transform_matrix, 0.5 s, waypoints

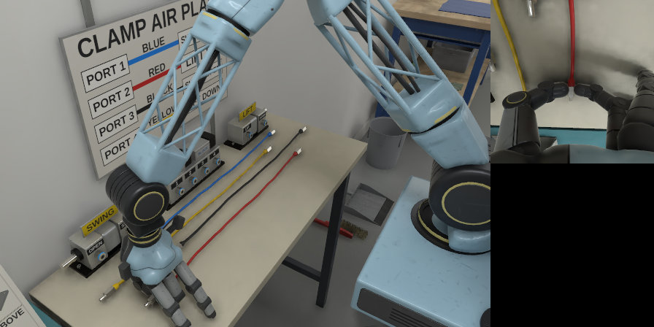R 529 371 9, 1 0 -100, -100 3 -1, 7, tips 0 -18 158, 30 116 164, 0 13 160, -30 120 162. Camera 90 716 726, 44 -68 -58, -84 -54 0
matrix: -0.025 -1.000 0.010 0.529 -1.000 0.025 0.003 0.371 -0.004 -0.010 -1.000 0.009; gripper: 0.007; thumb: 0.000 -0.018 0.158; index: 0.030 0.116 0.164; middle: 0.000 0.013 0.160; ring: -0.030 0.120 0.162

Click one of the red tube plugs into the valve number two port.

matrix: -0.277 -0.959 -0.062 0.521 -0.958 0.271 0.090 0.359 -0.070 0.085 -0.994 0.059; gripper: 0.000; thumb: 0.000 -0.011 0.154; index: 0.030 0.111 0.167; middle: 0.000 0.002 0.154; ring: -0.030 0.117 0.163
